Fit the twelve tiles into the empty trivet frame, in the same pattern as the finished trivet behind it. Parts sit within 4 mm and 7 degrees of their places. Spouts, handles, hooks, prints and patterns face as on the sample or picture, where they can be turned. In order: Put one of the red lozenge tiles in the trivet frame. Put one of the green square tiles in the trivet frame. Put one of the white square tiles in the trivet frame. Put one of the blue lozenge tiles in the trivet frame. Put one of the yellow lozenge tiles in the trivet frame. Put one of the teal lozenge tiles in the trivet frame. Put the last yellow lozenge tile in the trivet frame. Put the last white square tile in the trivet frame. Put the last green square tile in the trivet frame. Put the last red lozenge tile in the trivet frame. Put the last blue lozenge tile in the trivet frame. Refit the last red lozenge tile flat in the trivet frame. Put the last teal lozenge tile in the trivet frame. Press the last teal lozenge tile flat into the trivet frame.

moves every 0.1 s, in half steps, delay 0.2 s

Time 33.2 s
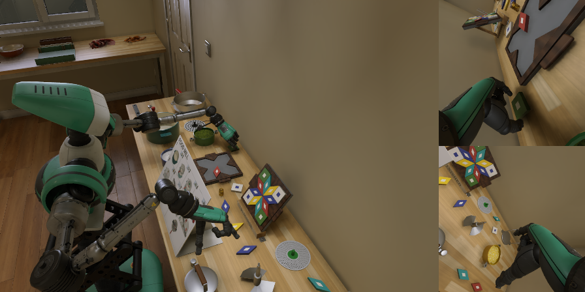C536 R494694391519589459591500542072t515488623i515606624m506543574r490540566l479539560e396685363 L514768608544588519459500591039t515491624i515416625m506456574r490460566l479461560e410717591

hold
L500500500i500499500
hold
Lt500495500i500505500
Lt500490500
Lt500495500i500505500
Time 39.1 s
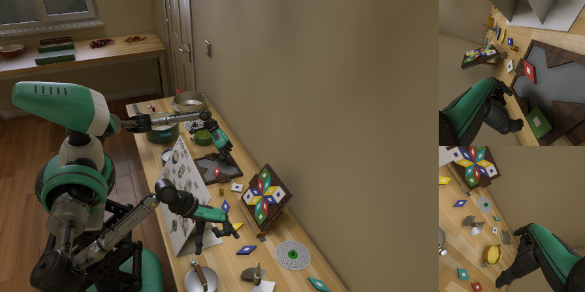C536 R494694392519589459591500542072t515488623i515606624m506543574r490540566l479539560e396685363 L505757570546588513481495598039t515490624i515416625m506456574r490460566l478461559e399723597

L524504392496532500500e553496451
L523510394496530500500
L524514399496530500500
L521522409497528501500
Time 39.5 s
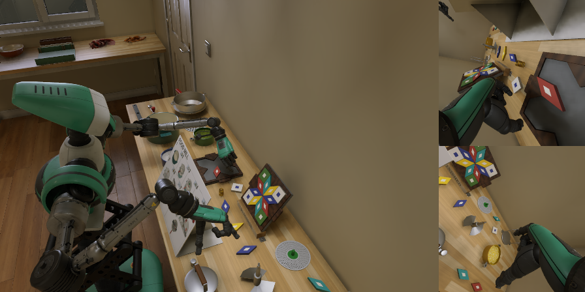C536 R494694392519589459591500542072t515488623i515606624m506543574r490540566l479539560e397685363 L510757548547588500503498600039t515490624i515416625m506456574r490460566l478461559e409723588

L518526425498524499500
L511530450498518499500
L506528472498512499500
L501520487
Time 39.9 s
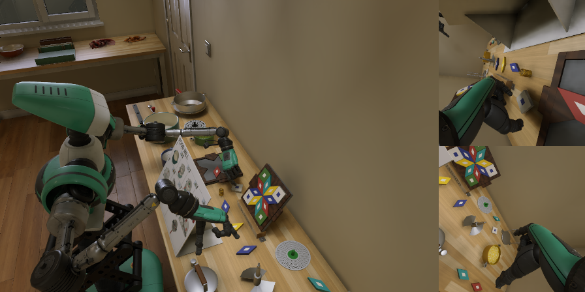C536 R494694391519589459591500542072t515488623i515606624m506543574r490540566l479539560e397685363 L514761530546588490522500598039t515490624i515416625m506456574r490460566l478461559e419722575

hold
L500500500500500500500
hold
hold
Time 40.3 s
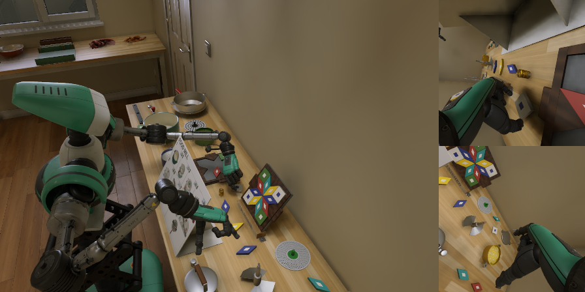C536 R494694392519589459591500542072t515488623i515606624m506543574r490540566l479539560e397685363 L514765528546588488525500597039t515490624i515416625m506456574r490460566l478461559e421723571

L503508499
L504516500
L503522499
L500522500t500499500i500501500
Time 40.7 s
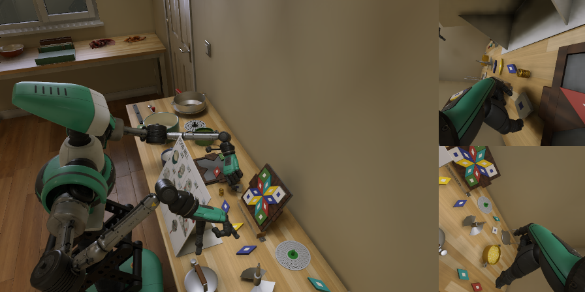C536 R494694391519589459591500542072t515488623i515606624m506543574r490540566l479539560e397685363 L515766527546588488525500597039t515490624i515416625m506456574r490460566l478461559e421722571

L500520500t500494500i500506500
L500512500t500498500i500502500
L500506500
hold
